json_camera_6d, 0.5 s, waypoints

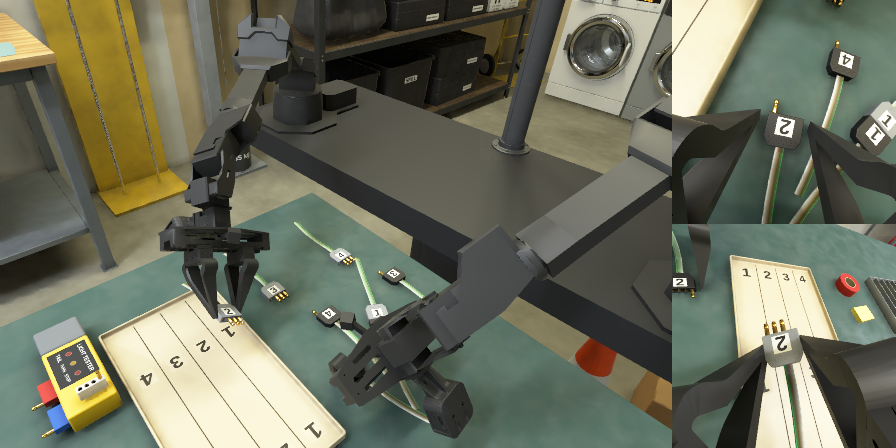R -146 111 591, 12 97 -20, -66 -7 -74, 31. L 20 187 601, -41 45 79, 67 -44 60, 46. Camera 518, 2 -81 -59
{"right": {"position": [-0.146, 0.111, 0.591], "rotation": [0.737, -0.221, -0.638, -0.664, -0.067, -0.744], "gripper": 0.031}, "left": {"position": [0.020, 0.187, 0.601], "rotation": [-0.617, -0.777, 0.125, 0.670, -0.436, 0.601], "gripper": 0.046}}

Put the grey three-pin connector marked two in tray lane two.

{"right": {"position": [-0.162, 0.139, 0.586], "rotation": [0.772, -0.224, -0.595, -0.630, -0.137, -0.765], "gripper": 0.021}, "left": {"position": [0.019, 0.188, 0.601], "rotation": [-0.615, -0.779, 0.121, 0.668, -0.434, 0.604], "gripper": 0.046}}
